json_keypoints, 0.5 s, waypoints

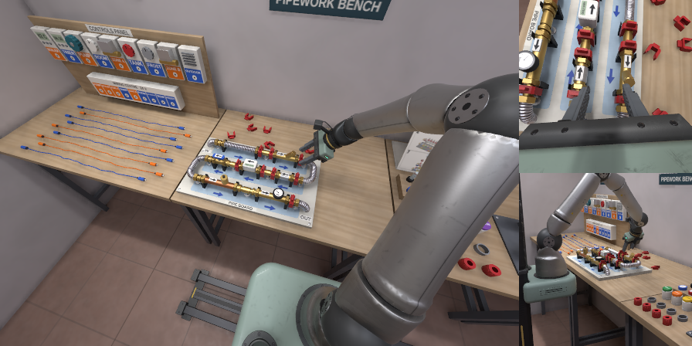R 531 146 138, 1 61 -80, 98 16 13, 52. Base. Camera 3 170 708, 57 16 -81, 27 -96 0
{"arm": {"points": [530.3, 72.8, 233.1, 496.4, 139.9, 132.9, 566.4, 151.4, 142.5]}, "base": [0.0, 0.0, 0.000]}

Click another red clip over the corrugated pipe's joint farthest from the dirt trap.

{"arm": {"points": [652.7, 137.5, 249.3, 644.9, 141.0, 124.4, 701.8, 180.6, 142.5]}}
